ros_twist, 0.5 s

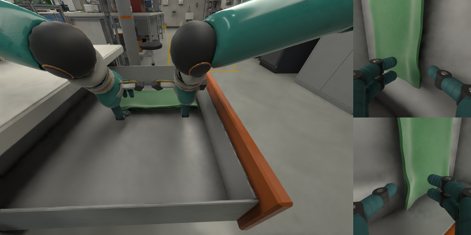R 536 -21 688, 62 2 -78, 78 4 62, 45, tips 0 -31 145, 12 30 147, -12 30 147. L 525 162 687, 62 1 -79, -79 -3 -62, 44, tips 0 31 145, 12 -30 147, -12 -30 146. Base. Head 0 40. Camera 180 0 916, 77 0 -64, 0 -100 0

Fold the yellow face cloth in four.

right_twist: {linear: {x: -0.042, y: -0.006, z: 0.091}, angular: {x: -0.02, y: 0.22, z: 0.00}}
right_gripper: {position: 0.045}
right_thumb: {thumb_x: 0.000, thumb_y: 0.000, thumb_z: 0.000}
right_index: {index_x: 0.000, index_y: 0.000, index_z: 0.000}
right_middle: {middle_x: 0.000, middle_y: 0.000, middle_z: 0.000}
left_twist: {linear: {x: -0.040, y: 0.004, z: 0.091}, angular: {x: 0.00, y: 0.22, z: -0.02}}
left_gripper: {position: 0.044}
left_thumb: {thumb_x: 0.000, thumb_y: 0.000, thumb_z: 0.000}
left_index: {index_x: 0.000, index_y: 0.000, index_z: 0.000}
left_middle: {middle_x: 0.000, middle_y: 0.000, middle_z: 0.000}
cmd_vel: {linear: {x: 0.000, y: 0.000}, angular: {z: 0.000}}
head: {pan: 0.00, tilt: 0.00}
